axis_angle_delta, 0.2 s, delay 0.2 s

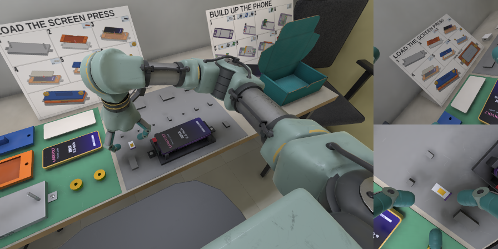R 466 -25 854, 15 6 -99, -98 -11 -16, 59, tips 0 -36 140, 33 19 141, -33 19 141. L 503 277 1045, 75 -66 -6, -66 -75 -1, 142, tips 0 82 147, 71 -41 147, -71 -41 147. Base. Head -27 49. Camera 94 -33 1288, 58 -30 -76, -45 -89 0

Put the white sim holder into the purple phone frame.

right position: 0.1 1.5 -0.2; rotation: 0.47 0.16 0.87 23.3; gripper: 7.3; thumb: 0.0 -0.8 0.7; index: 0.6 0.3 0.5; middle: -0.6 0.3 0.5
left position: 0.0 0.0 0.0; rotation: 0.98 0.18 0.03 0.1
base: 0.0 0.0 0.0
head: -0.1 0.0
